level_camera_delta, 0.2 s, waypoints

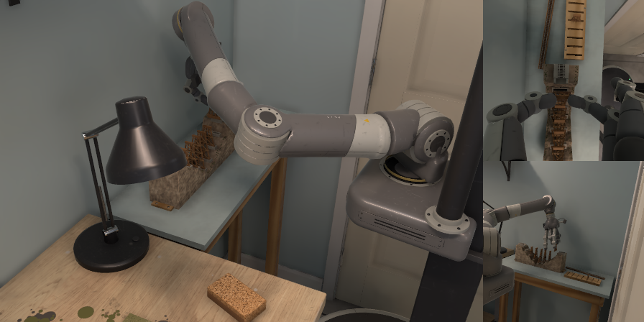R -61 650 1366, 17 94 29, 90 -4 -42, 18, tips 0 -24 158, 30 94 176, 0 17 160, -30 95 176. Base. Camera 1686, 1 52 85, 100 -3 0

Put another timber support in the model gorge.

R497527496499500500485t500504498i500500500m500492496r500500500 B500500500
